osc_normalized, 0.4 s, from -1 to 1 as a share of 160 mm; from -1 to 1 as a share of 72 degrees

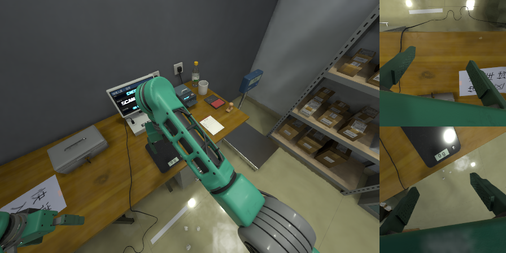R 533 -53 251, 0 0 -100, 0 -100 0, 104. L 418 349 187, 0 0 -100, 0 100 0, 104. Camera 269 -30 697, 56 -24 -79, -39 -92 0

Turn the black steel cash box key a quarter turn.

[0.034, 0.256, 0.000, 0.000, 0.000, 0.061, -1.00, -0.161, 0.208, 0.000, 0.000, 0.000, 0.061, -1.00]
